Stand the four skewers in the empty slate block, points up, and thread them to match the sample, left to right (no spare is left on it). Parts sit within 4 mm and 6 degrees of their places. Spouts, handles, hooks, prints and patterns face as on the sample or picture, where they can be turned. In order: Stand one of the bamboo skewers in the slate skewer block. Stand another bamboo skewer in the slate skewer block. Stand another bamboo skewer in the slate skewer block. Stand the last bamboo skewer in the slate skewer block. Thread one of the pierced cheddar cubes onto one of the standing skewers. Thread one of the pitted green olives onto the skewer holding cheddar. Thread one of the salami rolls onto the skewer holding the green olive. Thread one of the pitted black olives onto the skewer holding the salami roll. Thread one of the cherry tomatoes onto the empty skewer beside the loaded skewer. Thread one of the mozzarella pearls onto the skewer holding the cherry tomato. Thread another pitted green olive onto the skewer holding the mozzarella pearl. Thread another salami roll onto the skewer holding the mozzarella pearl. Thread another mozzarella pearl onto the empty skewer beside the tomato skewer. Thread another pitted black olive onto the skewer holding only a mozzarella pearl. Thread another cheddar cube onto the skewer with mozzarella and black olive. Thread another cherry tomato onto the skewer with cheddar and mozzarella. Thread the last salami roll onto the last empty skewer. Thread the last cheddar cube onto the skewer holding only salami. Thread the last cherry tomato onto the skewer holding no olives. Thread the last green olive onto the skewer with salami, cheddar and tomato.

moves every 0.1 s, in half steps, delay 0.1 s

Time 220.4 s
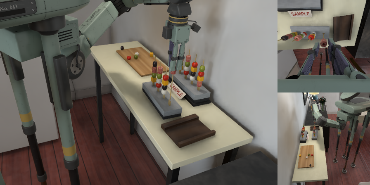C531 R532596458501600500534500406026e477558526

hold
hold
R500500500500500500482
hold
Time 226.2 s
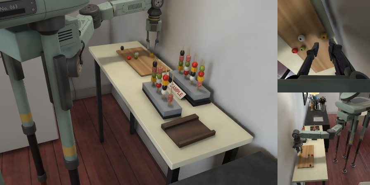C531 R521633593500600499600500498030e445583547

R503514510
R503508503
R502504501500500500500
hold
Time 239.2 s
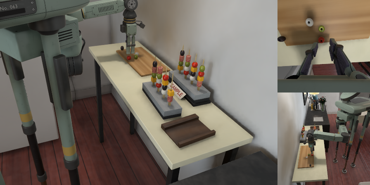C531 R489634579500600499534499406035e407586544

R503508503
R502504501
hold
hold
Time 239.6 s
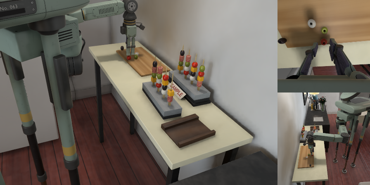C531 R489635580500600500534500406035e407587544

hold
hold
R500508500
R498518499
R498528499
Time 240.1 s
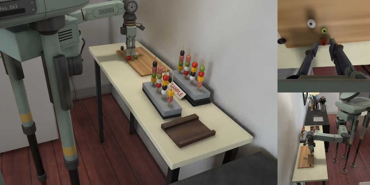C531 R489637579500600500534500406035e407588544

R500532500
R500528500
R500520500
hold
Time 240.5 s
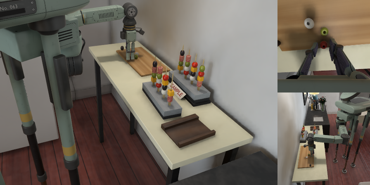C531 R489643579500600500534500406035e406591544

R500502500
R500500500500500500487
hold
hold
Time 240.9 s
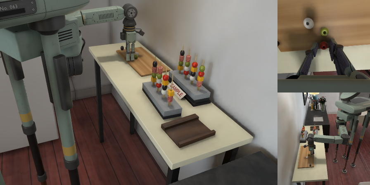C531 R489643579500600500534500406031e406591544

hold
hold
hold
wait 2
R500484500
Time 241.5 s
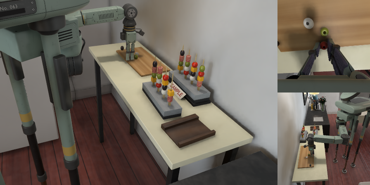C531 R489643579500600500534500406022e406591544

R501466498
R503438492
R505416487
R506402479e509426488
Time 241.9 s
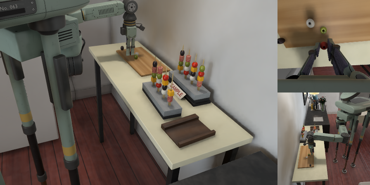C531 R489631578500600500534500406022e407584543

R508400471e510422484
R512400462
R518406451
R523416438499500502500
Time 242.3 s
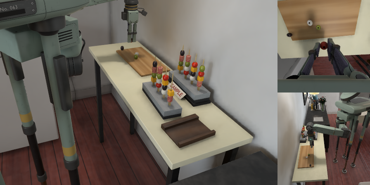C531 R492610570500600500534500406022e409570540

R525426426
R528440417
R529456408
R532470401e522484499
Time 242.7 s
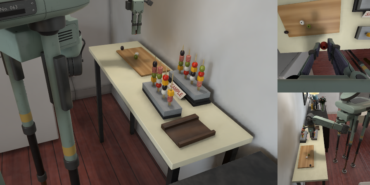C531 R498596552500600501534501406022e413561537

R535482398e526490503
R534494400e528486499
R536498396e532480495
R533500397
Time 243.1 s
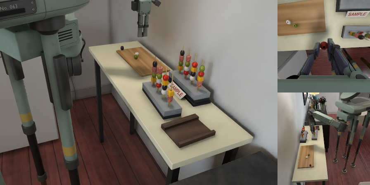C531 R505594530500600501534501406022e419557537

R535500398e544488501
R534500400e554494505
R535502398e569508510
R534500395e571502503
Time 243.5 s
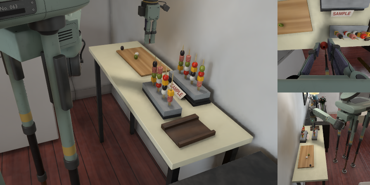C531 R513594508500600501534501406022e431555538

R534500395e577502498
R533500397e584500492
R536500396e593506489
R534500400e593504483
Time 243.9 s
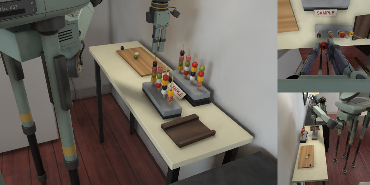C531 R521594486499600501534501406022e450555536

R534500400e591496473
R534500402e594504468
R531500409e585504465
R521502435e553496470
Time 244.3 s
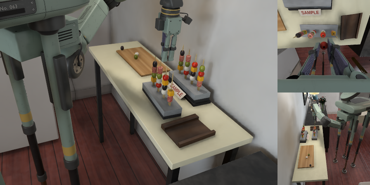C531 R528594465499600500534501406022e470555529

R512500462e526492480
R505498481
R503500492
Re506508502
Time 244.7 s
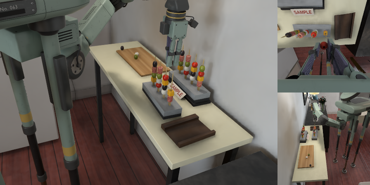C531 R530594459500600500534500406022e473554526

R500500500e511516504
Re513520505
Re514518503
hold
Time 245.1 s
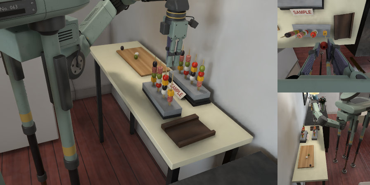C531 R530594459500600500534500406022e476558527

hold
hold
R510510497
R518522496
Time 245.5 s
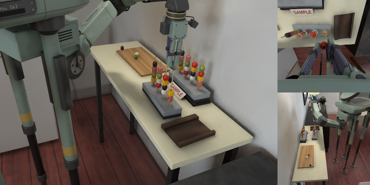C531 R530594459500600500534500406022e477558527

R518530498
R513530500
R506526500
R503520499501500498508
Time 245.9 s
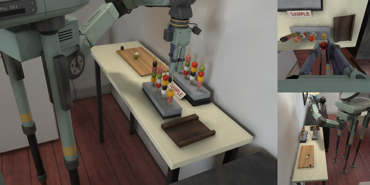C531 R533601458499600500534500406022e479561527

R500512500
hold
hold
R498498499
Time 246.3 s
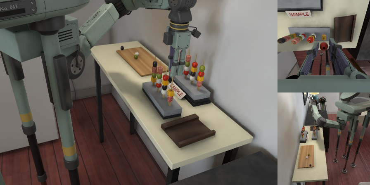C531 R533602458500600500534500406031e479561528

R496486499
R492474497
R492472497
R494480498
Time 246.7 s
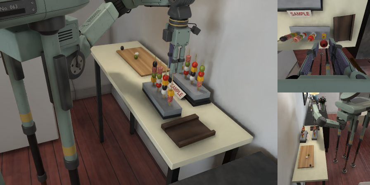C531 R532598458500600500534500406031e478559527

R496488499
hold
hold
R500500500500500500477
hold
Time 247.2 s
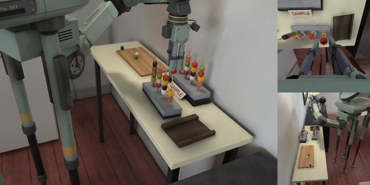C531 R532596458500600500534500406031e478558527

hold
hold
hold
hold
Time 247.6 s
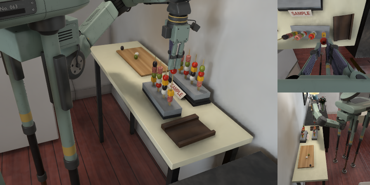C531 R531596458500600500534500406007e478558527

hold
hold
R500506500
R500514500
R500522500e507516505
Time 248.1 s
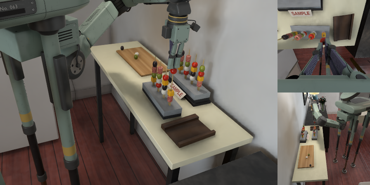C531 R531597458500600500534500406005e478559527

R500530500
R500550500
R502566501
R500572500499500502500
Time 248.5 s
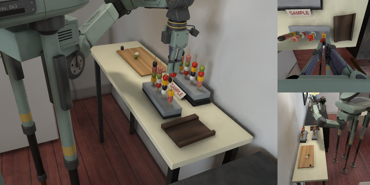C531 R532604458501600500534500406005e479563529

R500566500
R500550500
R500534500
R500520500
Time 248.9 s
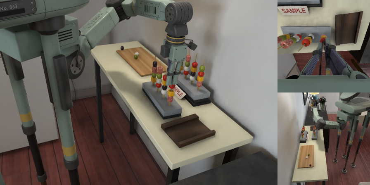C531 R532615458500600500534500406005e479567530

hold
hold
hold
R504492501500500500510
R513482505
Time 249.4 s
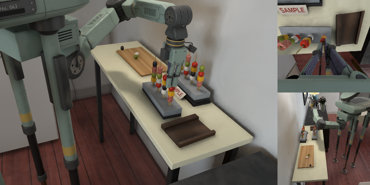C531 R532616458500600500534500406005e479567530

R544480518
R571486534
R558498564500498500500
R525506588500496500517e471522528
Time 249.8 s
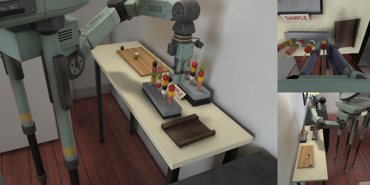C531 R542612463500600500534500406016e481567529

R490510603500494500500e441526545
R468512605500494500500e425524549
R458514604501494498500e417522546
R459514602503494499500
